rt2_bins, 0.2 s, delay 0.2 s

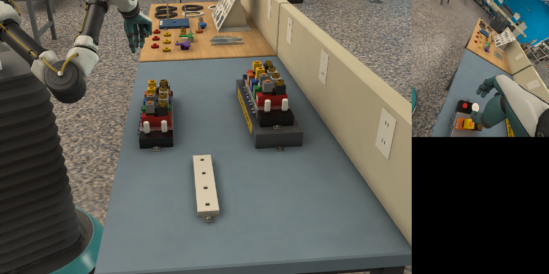R 425 -271 223, 1 1 -100, 70 71 1, 40, tips 15 19 124, 24 74 126, 7 74 125, -10 40 66, -22 39 60. Base. Camera -150 -1577 638, 48 74 -48, 83 -55 -3

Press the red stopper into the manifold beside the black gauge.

1 128 128 128 128 128 128 150 128 128 128 128 128 128 128 128 128 128 128 128 128 128 128 128 128 128
